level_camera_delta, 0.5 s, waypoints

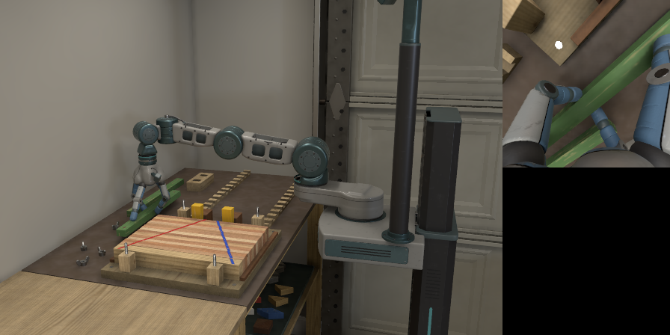R -346 636 1741, 1 100 0, -95 1 30, 26, tips 0 -22 156, 120 0 141, 0 23 157, -119 0 142. Base. Camera 679, 0 27 96, 100 1 0

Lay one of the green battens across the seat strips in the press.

R531416463500500500485t500520490i494500505m500469482r507500505 B500500500
